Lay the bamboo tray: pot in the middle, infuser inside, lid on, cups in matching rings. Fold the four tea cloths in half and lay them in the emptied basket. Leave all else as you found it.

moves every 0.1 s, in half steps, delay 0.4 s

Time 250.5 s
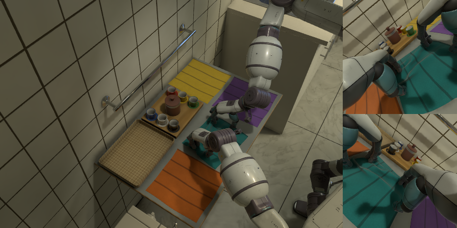C551 R553816485500600501411499545062t521518653i530600654m505601654e611699564 L524815450500600501566501425051t522477653i530406655m506406654e588770326

R500510500
L500508498
R500508500 Lm500500501
Lt500501501
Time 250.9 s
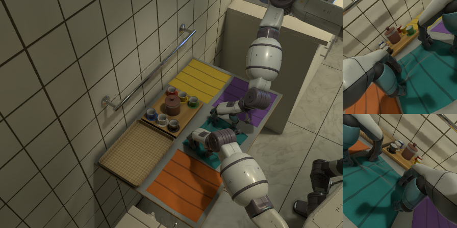C551 R553817485499600501411499545059t521519653i530598654m505599654e611700564 L524816451499600501566501425051t521477653i530406655m506406654e588770326

Rt500498500m501499500
Rt500498501 L500510500
Rt501497501
hold
Lt500502500
hold
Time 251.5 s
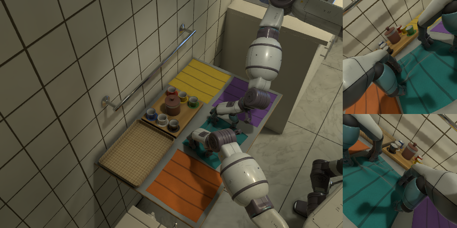C551 R553817485500600501411500545059t521519653i530598654m506599654e611700564 L524816451499600501566501425051t521477654i530406655m506406655e588770326

R500508500500500500500t501496500 L500508500500500498500
R500508500500500498500 Lm499500500
R500506500500500498500m499500500
R500506500500500498500t501497500 L500510498500500498500
R500508500t500501500
L500508498t500501499
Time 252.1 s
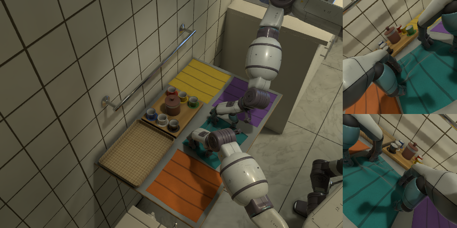C551 R553817485501600500411501545059t521519653i530598654m506598654e611700564 L524816451500600501566501425051t521478654i530406655m506406655e588770326

Rt499502500m500501501
Rt499502500 Lm501500500
L500508498498500498500t501500500
Rt499502500i501500501
Lt500499501
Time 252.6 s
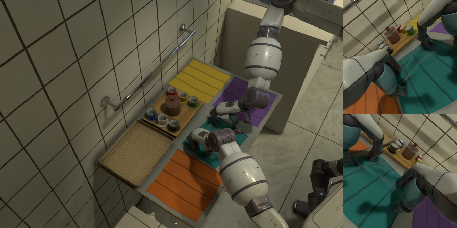C551 R553817485501600500411501545062t522516653i530598654m506598654e611700564 L524816451500600501566501425051t521478653i530406655m505406654e588770326

Rt500502500 Lt500500501m500499501
Rt500501500 Lt500496500i500503500m500501500
Rt501500500 L500510500500500498500t500494499i500504499m500502500
Lt500495499i500503500
R500510500500500498500 L500510498500500500500t500497500
